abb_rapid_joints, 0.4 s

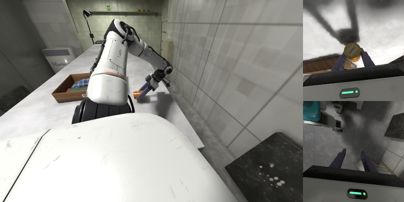R joints 112 70 -91 131 108 -100 -28, 320 -275 130, 0 0 -100, 100 0 0, 61. L joints -23 116 -17 84 105 -94 -24, 186 648 46, -66 17 -73, -25 -97 0, 52. Torso joints 401. Base. Head 72 38. Camera 97 82 443, 24 75 -62, 95 -31 0
T_ROB_R: MoveAbsJ [111.9,70.2,-91.1,130.6,108.5,-99.8,-28.3], vmax, fine, tool0;
T_ROB_R: g_MoveTo 60.9;
T_ROB_L: MoveAbsJ [-23.1,116.0,-17.0,84.4,104.5,-94.0,-23.8], vmax, fine, tool0;
T_ROB_L: g_MoveTo 52.3;
Set_torso [401.0];
Set_base [0.0,0.0,0.0];
Set_head [72.0,38.0];

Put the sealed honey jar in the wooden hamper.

T_ROB_R: MoveAbsJ [111.9,70.3,-91.1,130.7,108.4,-99.8,-28.4], vmax, fine, tool0;
T_ROB_L: MoveAbsJ [-4.8,117.0,-30.7,87.1,107.7,-89.3,-25.7], vmax, fine, tool0;
T_ROB_L: g_MoveTo 42.5;
